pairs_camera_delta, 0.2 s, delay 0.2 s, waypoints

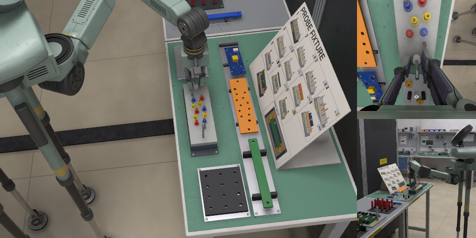R 56 -122 1378, 6 59 80, -99 11 -1, 23. Camera 1918, -6 -59 -81

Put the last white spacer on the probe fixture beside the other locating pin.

position x=-1 y=-12 z=-16 rotation rx=+0.0 ry=+0.1 rz=+0.0
